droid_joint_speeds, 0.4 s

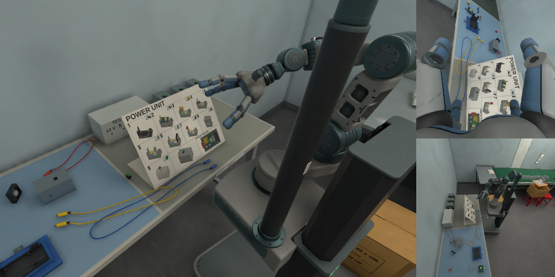R joints 109 -103 -18 136 -64 21 62, 270 101 346, 28 81 -51, 94 -34 -2, 160, tips 0 -93 158, 93 0 158, 0 93 158, -93 0 158. Torso joints 590. Base. Camera -224 520 735, 61 -48 -63, -59 -81 5

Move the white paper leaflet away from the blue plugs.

[0.00, 0.00, 0.00, 0.00, 0.00, 0.00, 0.00, 0.00, 0.000, 0.000, 0.000, 0.000, 0.000, 0.000, 0.000, 0.000, 0.000, 0.000, 0.000, 0.000, 0.000, 0.029, 0.002, 0.363]
